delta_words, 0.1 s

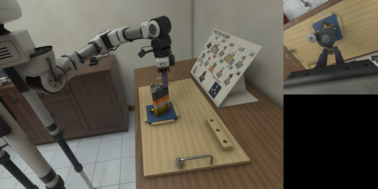R 47 326 607, 0 100 0, 11 0 99, 23. Base. Camera 504, -9 52 85, 99 17 0

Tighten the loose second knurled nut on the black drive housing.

R left 1 cw 21 open 11 B500500500
